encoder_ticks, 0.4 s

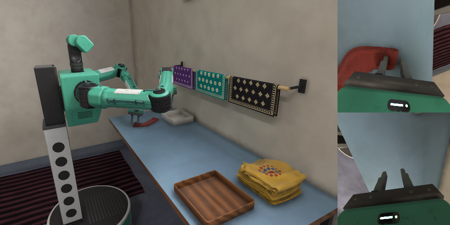R joints 89 49 -77 110 -86 101 -29, 544 -228 233, 1 1 -100, 100 1 1, 40. L joints 97 30 -120 118 92 -69 -34, 420 119 24, -16 8 -98, -86 48 18, 34. Torso joints 606. Base. Camera -67 -1464 637, 42 85 -31, 89 -45 -3
3061,2602,1174,3298,1064,3198,1719,40,3148,2384,679,3393,3093,1268,1662,34,606,0,0,2048

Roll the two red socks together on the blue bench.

3060,2602,1174,3298,1063,3197,1719,40,3145,2435,644,3498,2851,1352,1804,34,607,0,0,2048
